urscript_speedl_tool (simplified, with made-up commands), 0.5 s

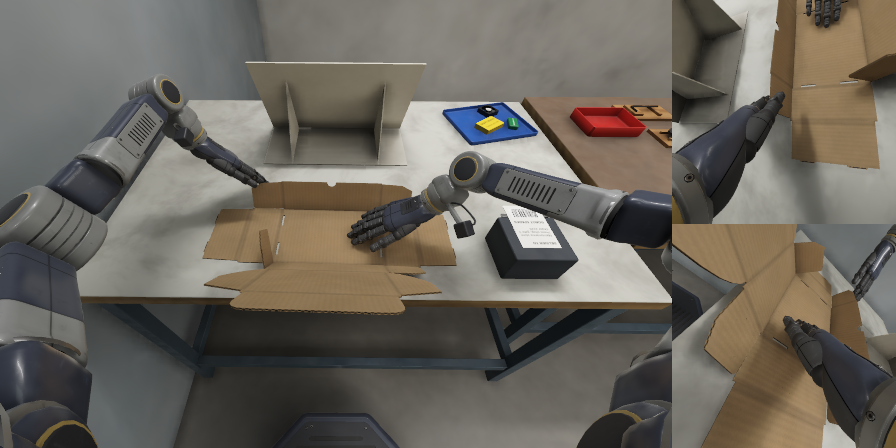R 140 553 399, 3 100 0, -100 3 6, 30, tips 56 104 74, 27 144 97, 4 154 101, -18 145 98, -40 123 85. L -266 491 501, -19 94 -30, -84 -31 -44, 30, tips 56 -104 74, 26 -143 97, 4 -154 102, -18 -145 97, -40 -123 86. Base. Head 0 50. Camera 1326, 0 77 64, 100 0 0

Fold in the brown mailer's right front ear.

right: speedl(in_tool([0.001, 0.001, -0.001, 0.00, 0.00, 0.00]), a=5)
right: rq_move(214)
right: set_thumb([0.000, 0.000, 0.000])
right: set_index([0.000, 0.000, 0.000])
right: set_middle([0.000, 0.000, 0.000])
right: set_ring([0.000, 0.000, 0.000])
right: set_little([0.000, 0.000, 0.000])
left: speedl(in_tool([0.112, 0.066, 0.031, 0.08, -0.02, 0.04]), a=5)
left: rq_move(177)
left: set_thumb([0.000, 0.000, 0.000])
left: set_index([0.002, 0.002, 0.000])
left: set_middle([0.000, 0.000, 0.000])
left: set_ring([0.000, 0.000, 0.000])
left: set_little([0.000, 0.000, 0.000])
set_base([0.000, 0.000, 0.000])
set_head([0.00, 0.00])
